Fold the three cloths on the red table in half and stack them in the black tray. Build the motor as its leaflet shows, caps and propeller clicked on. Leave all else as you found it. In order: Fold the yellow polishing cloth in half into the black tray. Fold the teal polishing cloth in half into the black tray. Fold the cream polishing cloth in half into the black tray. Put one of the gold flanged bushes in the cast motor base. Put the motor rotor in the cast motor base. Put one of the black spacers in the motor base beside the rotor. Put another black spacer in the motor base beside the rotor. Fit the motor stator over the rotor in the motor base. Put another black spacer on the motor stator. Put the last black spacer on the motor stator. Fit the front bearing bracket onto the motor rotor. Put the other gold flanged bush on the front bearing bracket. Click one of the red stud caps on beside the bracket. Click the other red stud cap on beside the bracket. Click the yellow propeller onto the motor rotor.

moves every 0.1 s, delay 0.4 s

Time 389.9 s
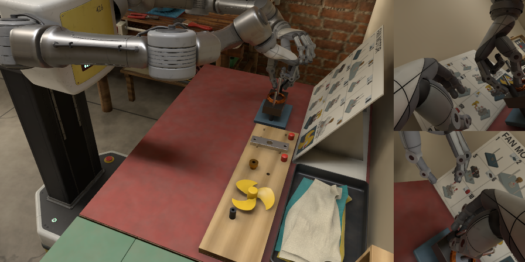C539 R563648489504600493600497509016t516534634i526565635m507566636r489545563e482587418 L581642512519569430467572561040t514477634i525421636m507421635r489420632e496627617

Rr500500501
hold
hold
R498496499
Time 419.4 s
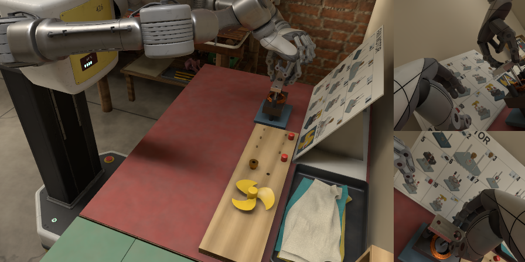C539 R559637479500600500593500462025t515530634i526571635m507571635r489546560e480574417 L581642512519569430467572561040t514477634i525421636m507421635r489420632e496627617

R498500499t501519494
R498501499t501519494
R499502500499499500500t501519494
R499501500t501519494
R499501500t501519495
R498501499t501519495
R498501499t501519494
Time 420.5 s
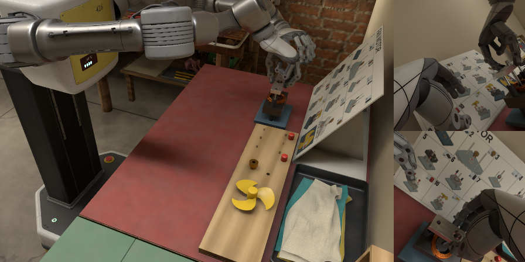C539 R559639478500600499593500463025t515530634i526571635m507571635r489546560e480575417 L581642512519569430467572561040t514477634i525421636m507421635r489420632e496627617

R498500499t501519494
Rt501519494
Rt501519494
R499499500t501519494
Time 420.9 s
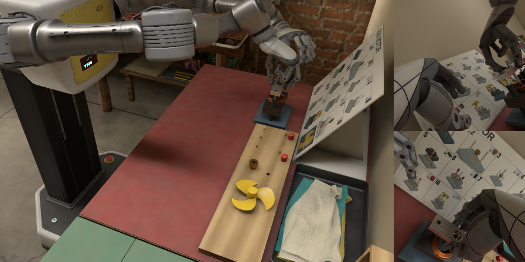C539 R559641479500600499593500463025t515530634i526571635m507571635r489546560e481576417 L581642512519569430467572561040t514477634i525421636m507421635r489420632e496627617

R499501500t501519494
R499503500t501519494
R499504500t501519495
R498504499t501519495
R498504499t501519494e501503502
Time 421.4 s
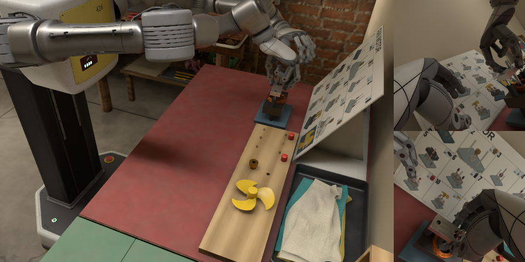C539 R559641478500600499593500463025t515530634i526571635m507571635r489546560e481576417 L581642512519569430467572561040t514477634i525421636m507421635r489420632e496627617

R499504499t502519494e500502501
R499504500t502519494e501503503
R499503500t502519494
R498501499t501519494
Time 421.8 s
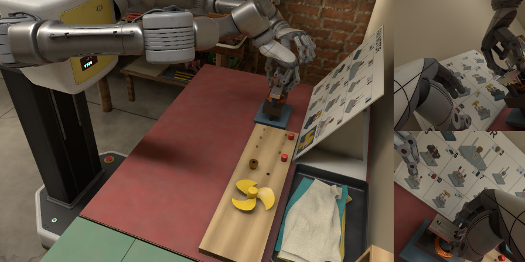C539 R559643479500600499593500463025t515530634i526571635m507571635r489546560e481577417 L581642512519569430467572561040t514477634i525421636m507421635r489420632e496627617

R498500499t501519494
Rt501519495
Rt501519495
Rt501519494
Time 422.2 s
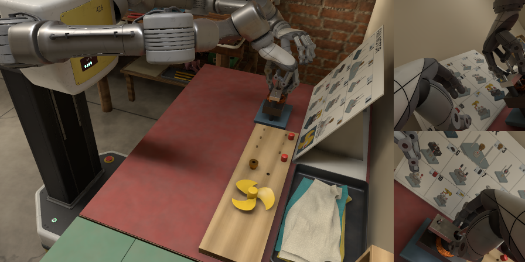C539 R559645479500600499593500463025t515530634i526571635m507571635r489546560e481578418 L581642512519569430467572561040t514477634i525421636m507421635r489420632e496627617

Rt502519494
R499500499t501515496i499492498m500493497
Rt500505499i499497499m500497499
Rt500499500i500501500m500501500
hold
Ri500501500m500501500
Rt500499500i500501500m500501500
Rt500497500i500503500m500503500
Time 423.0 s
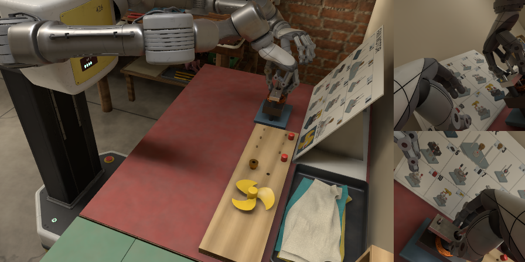C539 R559645478500600499593500463026t515530634i526571635m507571635r489546560e481578417 L581642512519569430467572561040t514477634i525421636m507421635r489420632e496627617

Rt499495500i500505500m500505500r500499503
Ri500504500r500498506
Rt500498500r500497507
Rr500498507
Rr500499505
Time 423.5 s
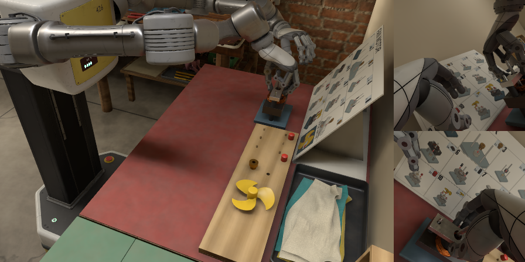C539 R559645478500600499593500463030t515527634i526573635m507573635r489546560e481578417 L581642512519569430467572561040t514477634i525421636m507421635r489420632e496627617

hold
Rr500500502
hold
hold
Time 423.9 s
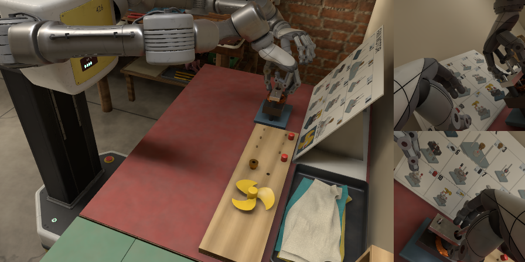C539 R559645478500600499593500463038t514523634i526577635m507578635r489543568e481578417 L581642512519569430467572561040t514477634i525421636m507421635r489420632e496627617

R499496500
R499492500
R498485500
R498480499
R498474499
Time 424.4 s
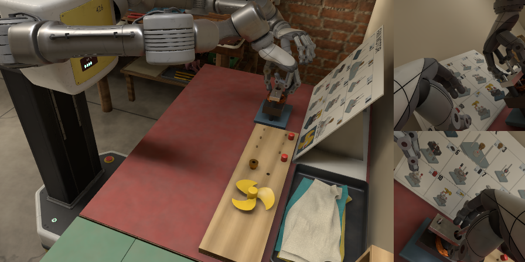C539 R559645478500600499593500463038t514523634i526577635m507578635r489543571e481578417 L581642512519569430467572561040t514477634i525421636m507421635r489420632e496627617

R497471496
R493474486e493484489
R489482474e490487478
R486491466501499500500t500501500e487493469
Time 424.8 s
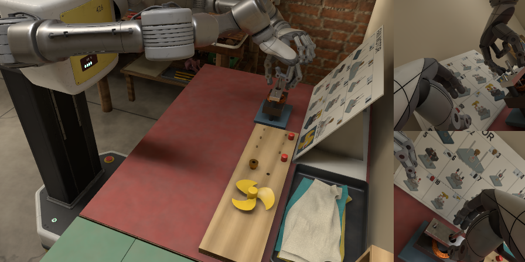C539 R559639478500600499593500463038t514523634i526577635m507578635r489543571e480576417 L581642512519569430467572561040t514477634i525421636m507421635r489420632e496627617

R484500463501498500500
R484506463500498500500
R484508464500497500500i500499500m500499500
R484510464500497501500t500504500i500498500m500498500
